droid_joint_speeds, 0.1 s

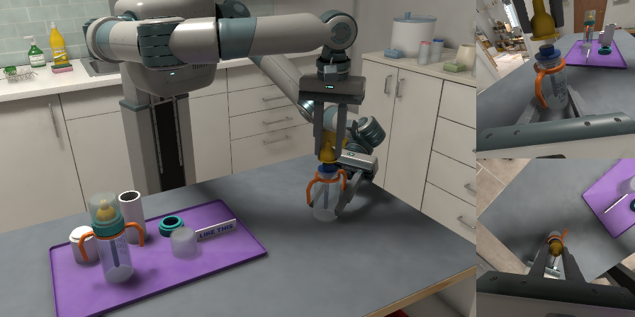R joints 96 13 -92 64 -84 92 -63, 735 -61 177, 0 0 -100, -91 -41 0, 33. L joints 46 14 -40 70 91 -59 119, 735 -60 32, 16 -90 -41, -98 -18 0, 57. Torso joints 687. Base. Camera 1229 -752 563, -68 59 -43, 67 74 -4

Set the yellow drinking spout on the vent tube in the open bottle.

[0.00, 0.00, 0.00, 0.00, 0.00, 0.00, 0.00, 0.77, 0.00, 0.00, 0.00, 0.00, 0.00, 0.00, 0.00, 0.59, 0.000, 0.000, 0.000, 0.00]
